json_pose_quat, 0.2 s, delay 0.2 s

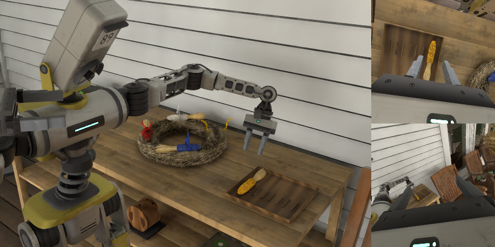R 337 -192 581, 48 87 -7, 87 -48 -4, 110. L 280 576 168, 2 -39 -92, -100 -7 0, 50. Base. Camera 986 -526 864, -63 66 -42, 73 69 0
{"right": {"position": [0.337, -0.192, 0.581], "rotation": [0.360, -0.637, -0.359, -0.580], "gripper": 0.110}, "left": {"position": [0.280, 0.576, 0.168], "rotation": [0.136, 0.718, -0.667, 0.144], "gripper": 0.050}, "base": [0.000, 0.000, 0.000]}

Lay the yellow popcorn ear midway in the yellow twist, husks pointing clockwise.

{"left": {"position": [0.283, 0.575, 0.113]}}
